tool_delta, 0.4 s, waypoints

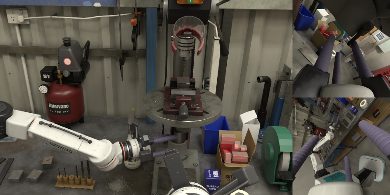R 69 372 389, 9 52 85, 98 13 -18, 116. L 94 601 873, 94 0 33, 17 -84 -51, 50. Camera 1776, 0 44 90, 100 0 0

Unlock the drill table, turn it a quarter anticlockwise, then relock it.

R500500500500500500500 L518482510501500500499
